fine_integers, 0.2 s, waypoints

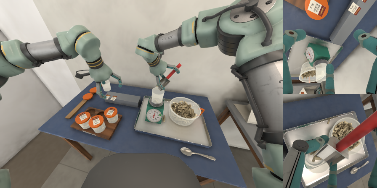R 610 -140 1075, 35 -52 -78, -85 -53 -3, 89, tips 0 -11 147, 68 41 144, -54 42 145. L 516 172 1069, 26 -6 -96, 69 71 14, 97, tips 0 56 147, 49 -28 147, -49 -28 147. Base. Head 0 40. Camera 112 1 1368, 76 0 -65, 0 -100 0
60979,-13955,107516,23690,-13255,8526,8919,0,-1071,14715,6792,4072,14422,-5368,4155,14517,51601,17183,106861,10983,26567,638,9660,0,5639,14678,4894,-2805,14678,-4861,-2803,14696,0,0,0,-3,6991

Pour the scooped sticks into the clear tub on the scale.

60969,-13946,107534,23690,-13249,8531,7410,0,1174,13344,6590,3092,14621,-4842,2055,14682,51597,17195,106859,10997,26561,650,9739,0,5712,14668,4950,-2758,14662,-4896,-2812,14695,-2,13,0,11,6991
